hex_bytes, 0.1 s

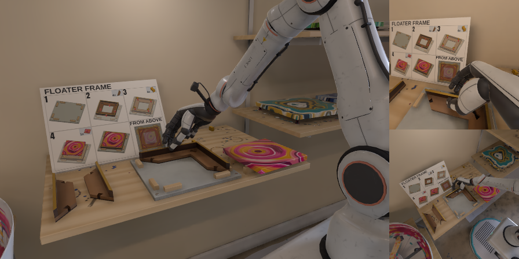R -94 340 925, -55 81 -22, -39 -2 92, 26, tips 22 43 176, 34 90 178, 9 90 178, -14 57 94, -30 55 84. Base. Camera 1240, -1 30 95, 100 2 0

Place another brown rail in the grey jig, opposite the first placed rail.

8888008057FD7F17DBC3C800800800800800800800800800800800800800800800800800800
